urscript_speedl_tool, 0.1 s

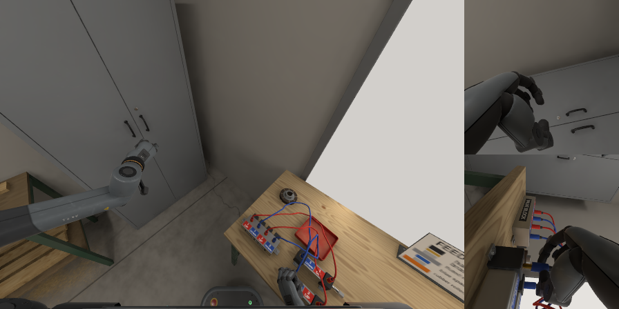R 244 774 94, 59 46 66, -61 -27 74, 0, tips 13 34 106, 25 56 110, 6 45 64, -14 43 57. L -380 452 466, -69 39 61, -59 19 -78, 14, tips 18 -25 108, 26 -68 109, 6 -44 75, -13 -40 67. Base. Camera 852, 0 71 70, 100 0 0

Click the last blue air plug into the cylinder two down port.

speedl(in_tool([0.008, -0.007, -0.003, 0.00, 0.00, 0.00]), a=5) # right
rq_move(255) # right
set_thumb([0.000, 0.000, 0.000]) # right
set_index([0.000, 0.000, 0.000]) # right
set_middle([0.000, 0.000, 0.000]) # right
set_ring([0.000, 0.000, 0.000]) # right
speedl(in_tool([0.000, 0.000, 0.000, 0.00, 0.00, 0.00]), a=5) # left
rq_move(217) # left
set_thumb([0.000, 0.000, 0.000]) # left
set_index([0.000, 0.000, 0.000]) # left
set_middle([0.000, 0.000, 0.000]) # left
set_ring([0.000, 0.000, 0.000]) # left
set_base([0.000, 0.000, 0.00])
